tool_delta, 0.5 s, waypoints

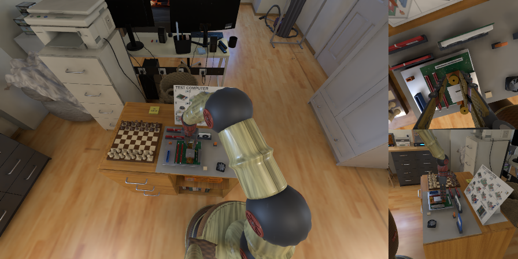R -22 874 459, 0 100 0, 94 0 -33, 34. Camera 964, 0 84 55, 100 0 0

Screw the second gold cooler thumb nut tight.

R500500501500501507481
